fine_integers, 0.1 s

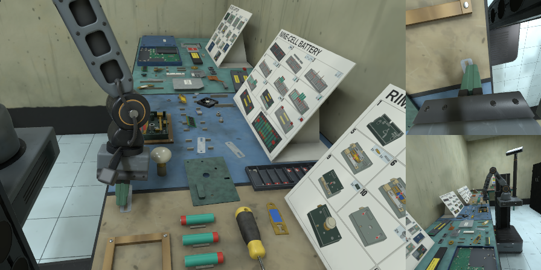R -33 -284 820, -21 14 -97, 1 99 14, 0. Base. Camera -472 -364 1225, 84 -16 -51, -16 -99 4
-3290,-28380,82034,64,-29237,-2085,0,0,0,0

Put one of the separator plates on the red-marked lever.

-3293,-28384,81726,44,-29225,-2131,12,-6,0,-2
